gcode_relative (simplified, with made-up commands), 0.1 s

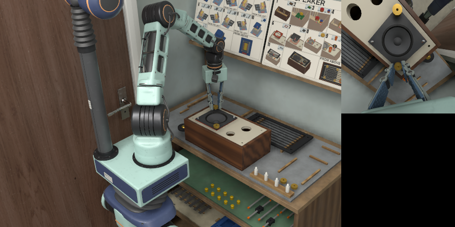R 505 161 150, 0 1 -100, -86 50 0, 24. Base. Camera -675 -999 1090, 54 67 -51, 75 -65 -7

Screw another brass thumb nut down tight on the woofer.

G91 G1 X0.0 Y0.0 Z0.0 A0.1 B0.0 C-0.2 S33.9
